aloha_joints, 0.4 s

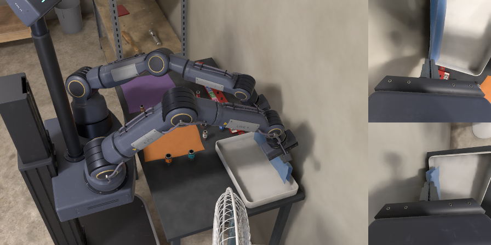R joints 1 43 -15 66 -5 44 79, 670 -333 158, 40 0 -91, -91 1 -40, 2. L joints -32 77 9 30 -41 67 -46, 670 -140 157, 41 0 -91, -91 0 -41, 2. Torso joints 504. Base. Camera 44 -1061 1225, 23 67 -70, 94 -33 0
[-0.566, 1.343, 0.152, 0.532, -0.721, 1.175, -0.808, 0.02, 0.019, 0.757, -0.264, 1.158, -0.094, 0.763, 1.386, 0.02, 0.504, 0.000, 0.000, 0.000]

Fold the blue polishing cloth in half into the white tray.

[-0.561, 1.376, 0.153, 0.469, -0.720, 1.182, -0.832, 0.00, 0.020, 0.772, -0.264, 1.139, -0.093, 0.747, 1.386, 0.00, 0.504, 0.000, 0.000, -0.001]
